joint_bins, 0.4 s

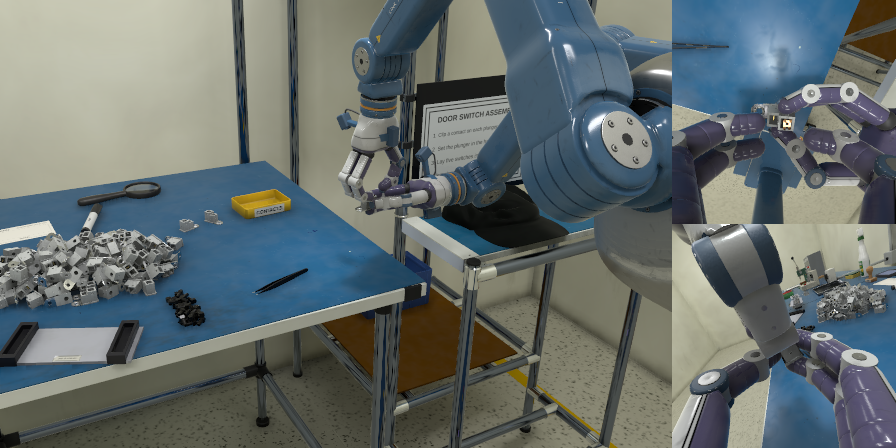R joints 101 -20 68 108 -83 -41, 583 167 128, 0 100 0, 95 0 -31, 4, tips 0 -10 145, 12 14 148, -12 8 145. L joints 141 -9 96 11 -41 104, 579 172 145, 7 -2 -100, 29 -96 4, 30, tips 0 24 129, 12 -23 131, -12 -23 131. Torso joints 718. Camera -349 734 564, 81 -43 -40, -46 -89 1

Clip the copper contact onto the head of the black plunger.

128 128 128 128 128 128 0 128 128 128 128 128 128 128 128 128 134 134 139 113 142 135 60 128 128 128 128 128 128 128 128 128 128
